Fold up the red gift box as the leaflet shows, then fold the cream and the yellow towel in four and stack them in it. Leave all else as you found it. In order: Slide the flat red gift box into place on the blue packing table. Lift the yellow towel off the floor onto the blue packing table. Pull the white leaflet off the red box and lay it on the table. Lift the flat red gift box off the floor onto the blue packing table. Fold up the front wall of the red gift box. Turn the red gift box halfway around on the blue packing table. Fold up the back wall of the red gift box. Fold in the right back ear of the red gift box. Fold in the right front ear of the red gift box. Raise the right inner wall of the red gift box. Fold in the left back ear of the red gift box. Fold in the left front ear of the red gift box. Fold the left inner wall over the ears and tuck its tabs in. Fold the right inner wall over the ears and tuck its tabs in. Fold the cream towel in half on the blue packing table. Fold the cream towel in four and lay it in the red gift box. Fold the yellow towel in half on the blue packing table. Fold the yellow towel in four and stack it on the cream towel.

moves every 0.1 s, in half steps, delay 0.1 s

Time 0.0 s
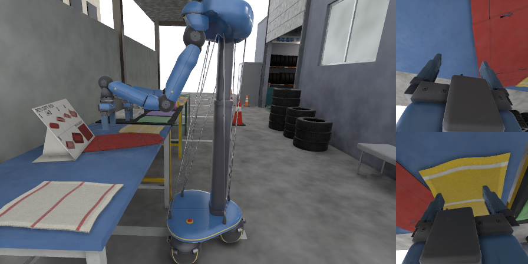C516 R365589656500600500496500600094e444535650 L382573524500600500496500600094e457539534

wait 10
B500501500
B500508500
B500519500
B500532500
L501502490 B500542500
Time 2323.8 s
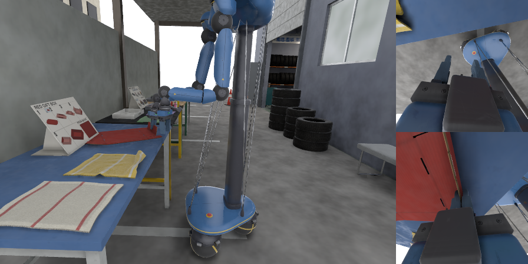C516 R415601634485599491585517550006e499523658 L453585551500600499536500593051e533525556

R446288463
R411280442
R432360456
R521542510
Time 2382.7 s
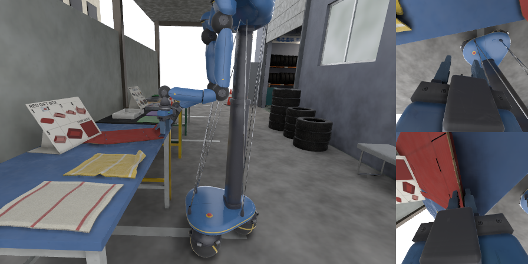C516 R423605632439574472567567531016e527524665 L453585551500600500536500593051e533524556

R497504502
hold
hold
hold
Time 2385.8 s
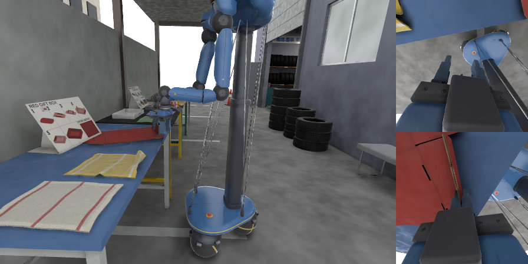C516 R420602632490599496590511542006e500523658 L453585551500600499536500593051e533524556

R485420491
R469338484
R445294473
R410278455
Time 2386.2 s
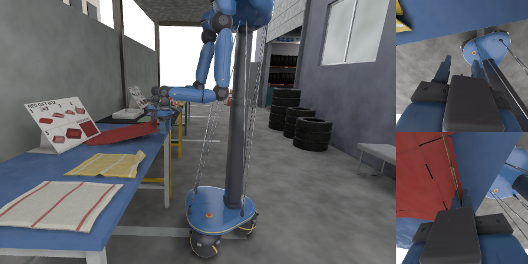C516 R416578629490599496590511542006e495522656 L453585551500600499536500593051e533524556

R429358467
R518540510
R581678541
R580714540
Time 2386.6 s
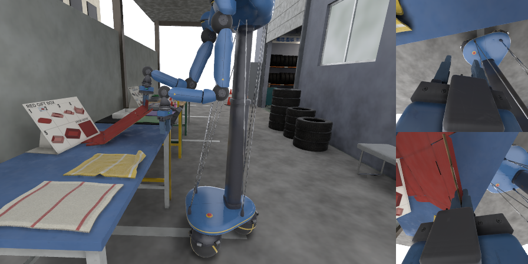C516 R411568627491600497590509542006e495522656 L452585550501600500536500593051e533525556

R552684526
R510532505
R475368487
R434290466
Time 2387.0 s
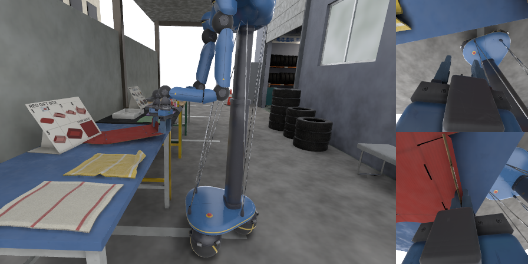C516 R418587631490599496590511542006e499523657 L453584551500600499536501593051e533524556

R402278451
R446390475
R542576521
R586694543
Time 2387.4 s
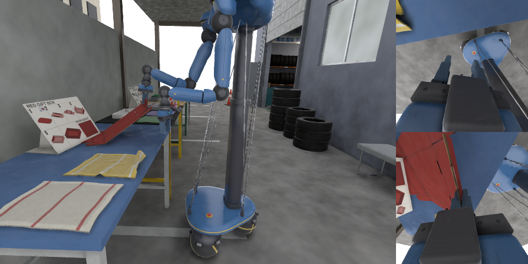C516 R406558625491600496590510542006e490520654 L453585550500600500536500593051e533525556

R571714538
R543660523
R503494501
R466346484
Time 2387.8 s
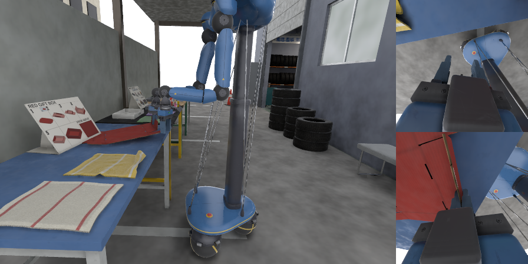C516 R420595631490599496590510542006e500523658 L454584551500600499536501593051e533524556

R427284463
R403286452
R463424483
R556608528
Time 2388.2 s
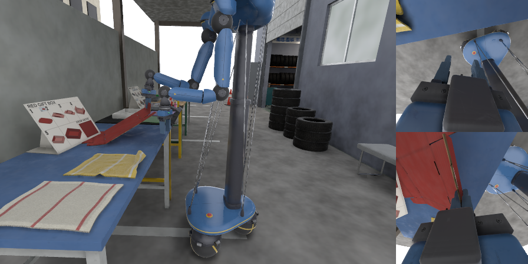C516 R404553624490599496590511542006e484518652 L453585550500600500536500593051e533524556

R586704543
R566712534
R535630518
R496460498
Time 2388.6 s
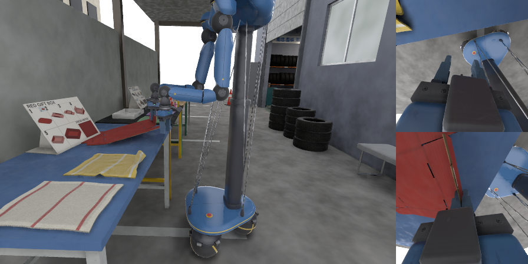C516 R420594631490599496590510542006e500523658 L454584551500600499536501593051e533524556

R457328477
R420282460
R408304456
R483460492
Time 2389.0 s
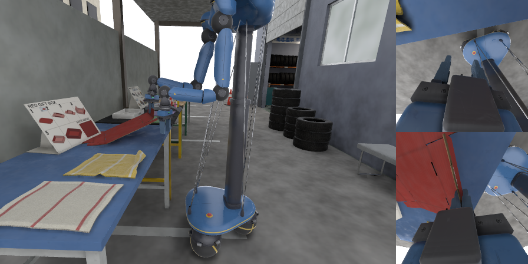C516 R408559625490599496590511542006e484518652 L453585551500600500536500593051e533524556

R568634533
R586712543
R564714533
R527600513
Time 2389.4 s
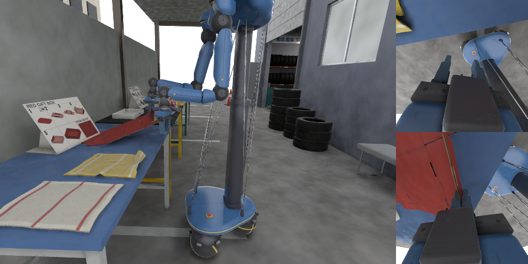C516 R417586630490599496590511542006e500523657 L453585551500600499536500593051e533524556

R490426495
R449312476
R414280457
R420330460
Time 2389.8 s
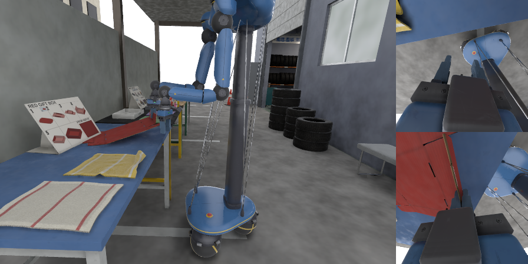C516 R413568628490599496590510542006e489520654 L453585551500600499536500593051e533524556

R503502501
R576658537
R583714542
R557702530
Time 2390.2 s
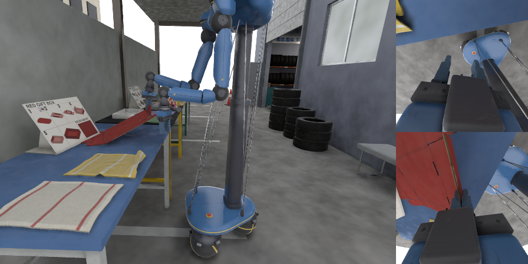C516 R415577629491599496590510542006e498523657 L453585550500600500536500593051e533525556

R518568510
R482394490
R443298470
R409278453
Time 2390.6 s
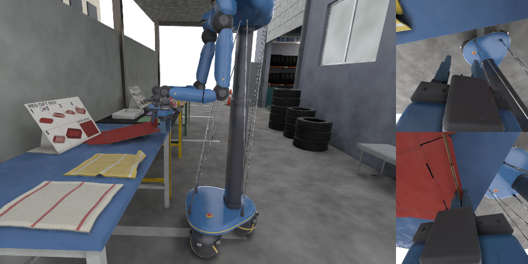C516 R416578630490599496590511542006e495522656 L453585551500600499536500593051e533524556

R432358467
R521538510
R581676541
R580716540
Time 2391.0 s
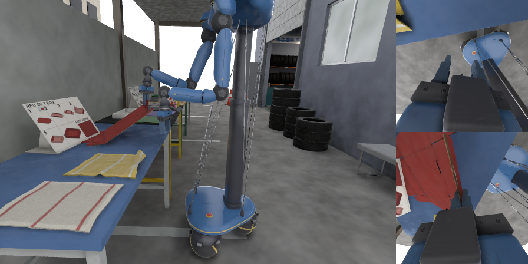C516 R409561626491600496590510542006e488520653 L453585550500600500536500593051e533524556

R552684526
R510532505
R473370487
R434290466
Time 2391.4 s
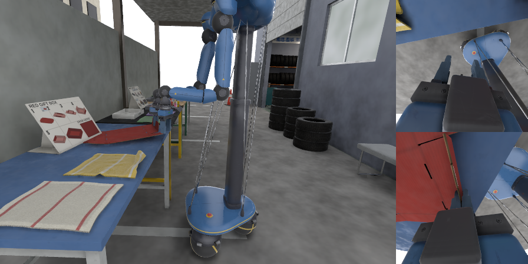C516 R419586631490599496590511542006e499523657 L453585551500600499536501593051e533524556

R403278452
R448390474
R541574519
R586696543
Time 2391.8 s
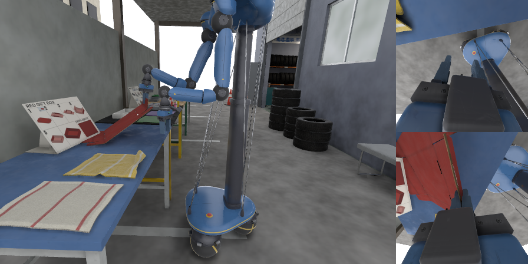C516 R407557625491599496590510542006e490520654 L453585550500600500536500593051e533525556

R574722538
R542654521
R500482500
R462338481
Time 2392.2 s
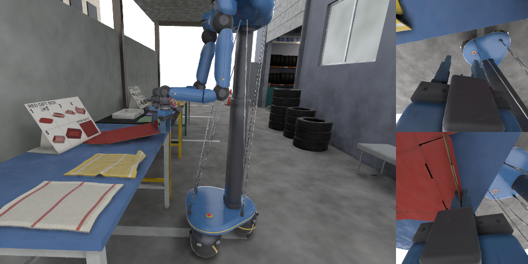C516 R421593632490599496590511542006e501523658 L454584551500600499536501593051e533524556

R423282461
R406294453
R473442487
R563622531
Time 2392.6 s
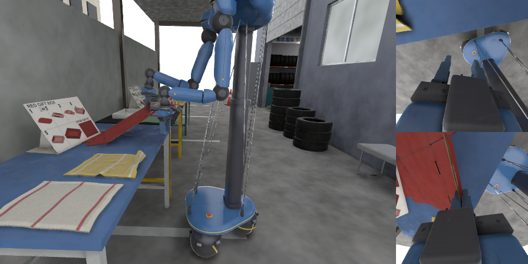C516 R405552624490599496590511542006e485518652 L453585550500600500536500593051e533524556

R587712544
R569722534
R541664519
R519576507
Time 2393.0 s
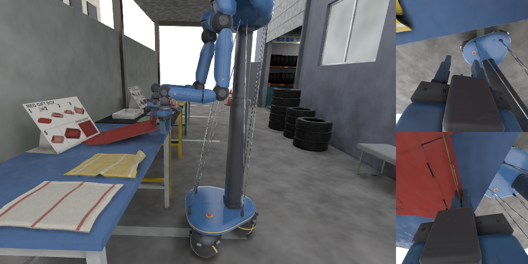C516 R421596632490599497590511542006e501523658 L454584551500600499536501593051e533524556

hold
hold
hold
hold
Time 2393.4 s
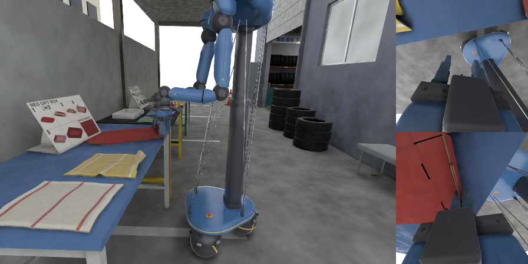C516 R421600632490599497590510542006e501523658 L453585550500600500536500593051e533524556

hold
hold
hold
hold
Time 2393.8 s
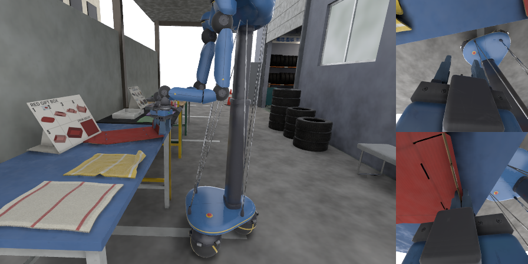C516 R421600632490599496590511542006e501523658 L453585551500600499536500593051e533524556

R482408490
R463316483
R436280470
R405278454
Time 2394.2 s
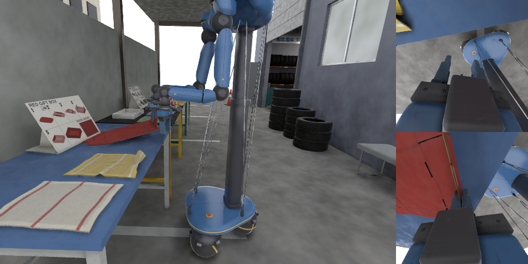C516 R416575629490599495590511542006e494522656 L453585551500600499536500593051e533524556

R445390473
R538576519
R586696543
R574720538
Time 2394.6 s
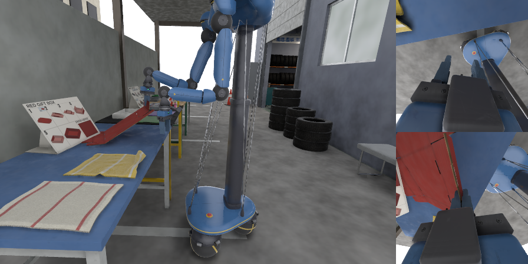C516 R410563626491600497590509542006e490520654 L452585550501600500536500593051e533525556

R543650523
R502478499
R460332478
R418278460
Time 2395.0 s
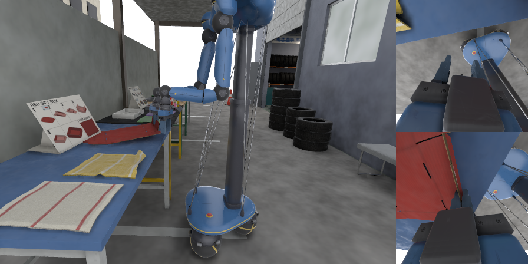C516 R418582630490599496590511542006e498523657 L453585551500600499536501593051e533524556

R406304456
R482462490
R569634534
R588714546
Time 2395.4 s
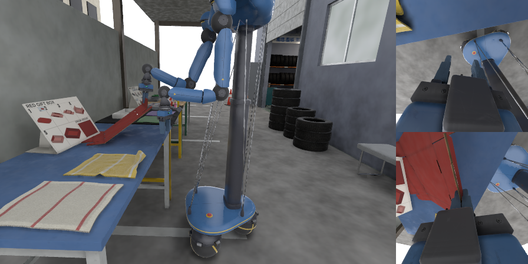C516 R409562626491600497590510542006e493521655 L452585550501600500536500593051e533525556

R564716533
R526586512
R485406491
R441298471
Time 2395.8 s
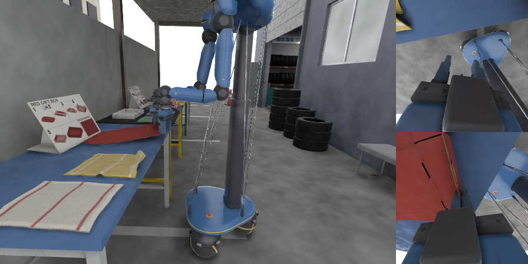C516 R420588631490599496590511542006e500523658 L454584551500600499536501593051e533524556

R405272454
R432358467
R522538512
R583678542
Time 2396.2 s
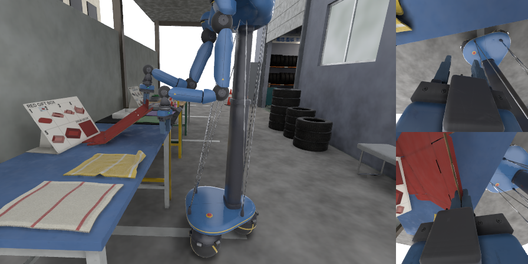C516 R406555625490599496590510542006e489520653 L453585550500600500536500593051e533524556

R580720540
R551680524
R508516502
R468354483
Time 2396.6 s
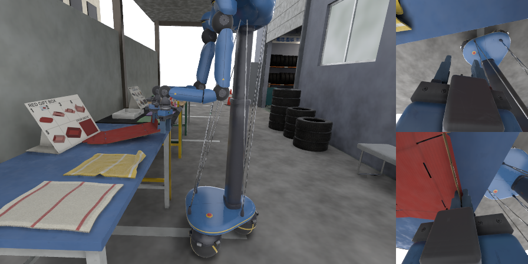C516 R421593632490599497590510542006e502523658 L454584551500600499536501593051e533524556

R428286465499502498500
R402284453
R454408480
R548588524
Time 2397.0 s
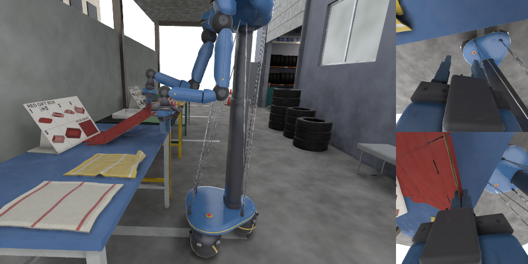C516 R405551624490599495590511541006e484518652 L453585550500600500536500593051e533524556

R587696544
R573718537
R542652521
R499478498
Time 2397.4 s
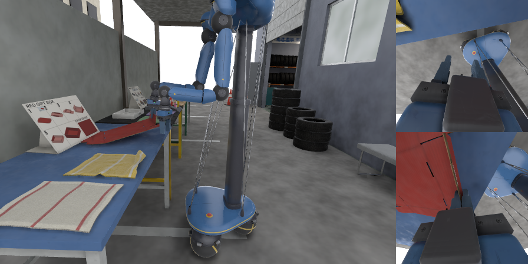C516 R420591631490599497590510542007e501523658 L454584551500600499536501593051e533524556

R458332479
R423282461
R408302456
R474446488
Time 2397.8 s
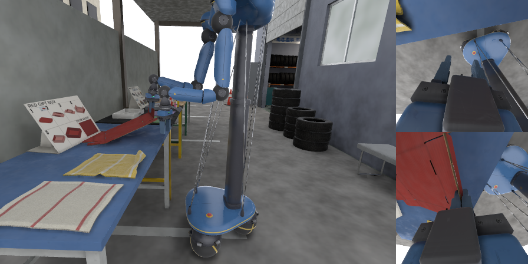C516 R409558626490599495590511541006e484518652 L453585551500600500536500593051e533524556

R563616531
R590706545
R569720534
R533620515
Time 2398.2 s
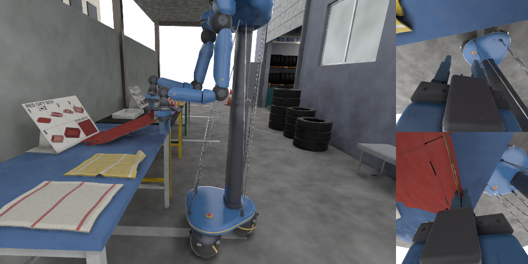C516 R418582630490599497590511542006e501523658 L453585551500600500536500593051e533524556

R491442494
R452316476
R418282460
R415322459
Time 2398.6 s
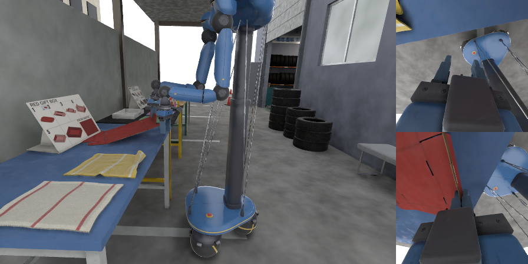C516 R414567628490599495590511541006e491521654 L453585551500600499536500593051e533524556

R492480495
R572640535
R586712543
R563714531
